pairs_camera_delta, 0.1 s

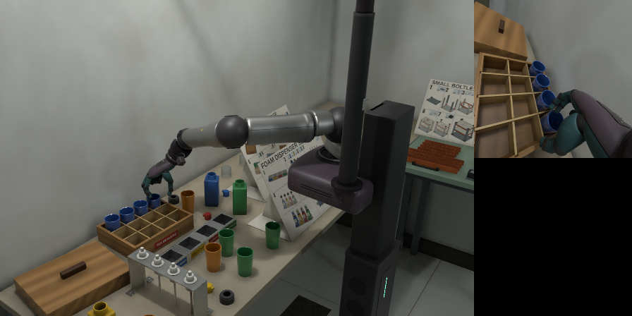R -285 130 1837, 0 90 43, -99 5 -11, 56, tips 15 11 124, 24 82 125, 6 82 125, -10 40 66, -22 39 59. Base. Camera 1026, 0 -90 -43

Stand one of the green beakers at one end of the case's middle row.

position x=+53 y=+11 z=-42 rotation rx=+0.0 ry=-3.1 rz=-1.6 thumb thumb_x=+0 thumb_y=+0 thumb_z=+0 index index_x=+0 index_y=+0 index_z=+0 middle middle_x=+0 middle_y=+1 middle_z=+0 ring ring_x=+0 ring_y=+0 ring_z=-1 little little_x=+0 little_y=+0 little_z=+0 | base forward=+0 left=+0 turn_left=+0.0
